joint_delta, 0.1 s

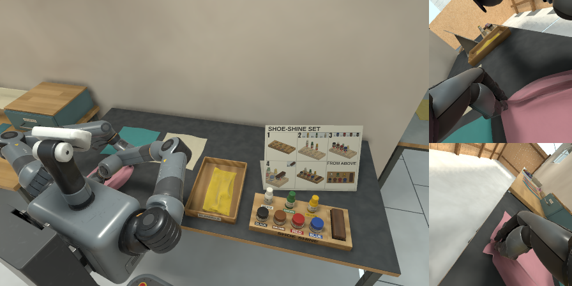R joints 100 1 -100 80 -68 24 163, 265 312 22, 0 4 -100, -21 98 4, 0, tips 17 38 122, 24 54 124, 6 53 123, -14 43 56. L joints 31 92 -42 115 123 -54 -62, 467 289 38, -1 -3 -100, -19 98 -2, 0, tips 17 -33 123, 23 -47 124, 6 -44 123, -14 -43 56. Torso joints 585. Base. Camera -182 -542 994, 67 35 -66, 44 -90 -3

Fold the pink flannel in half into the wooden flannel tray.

R518514512516506509508500t504529487i499485494m500487493r500499500 L500517512505518492498500t504469487i499515493m500511493r500500500 B500500500
